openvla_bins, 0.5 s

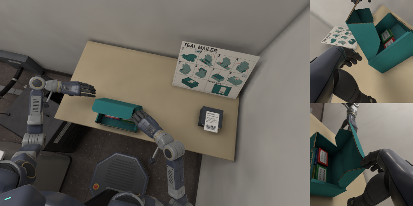R -60 94 848, -20 -21 96, -76 -58 -29, 79, tips 15 0 124, 21 93 125, 4 93 125, -13 94 122, -27 92 108. L -396 -47 979, 39 16 91, -92 -2 40, 90, tips 15 6 124, 21 -99 125, 4 -99 125, -12 -100 122, -28 -99 105. Base. Camera 1883, 0 -32 -95

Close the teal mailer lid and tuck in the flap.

115 116 124 73 154 165 226 128 126 128 128 130 128 128 130 128 128 130 128 128 129 128 172 113 172 96 90 131 255 128 129 128 128 126 128 128 125 128 128 125 127 128 127 127 128 128 128
